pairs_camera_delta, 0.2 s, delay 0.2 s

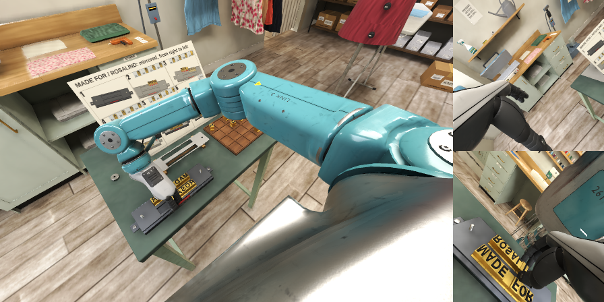R -164 139 498, -5 64 77, 73 55 -41, 17, tips 15 30 124, 24 63 125, 7 62 126. L -550 15 114, 0 62 79, 61 62 -49, 96, tips 15 12 123, 21 -106 124, 4 -106 125. Base. Head -38 52. Camera 518, 0 -62 -79

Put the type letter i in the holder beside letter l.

R: position x=+5 y=-29 z=-12 rotation rx=+0.1 ry=+6.2 rz=+7.9 grip=+9 thumb thumb_x=+0 thumb_y=-4 thumb_z=+0 index index_x=+0 index_y=+3 index_z=+0 middle middle_x=+0 middle_y=+6 middle_z=+0 | L: position x=+0 y=+0 z=+0 | head pan=+0.1 tilt=+0.0
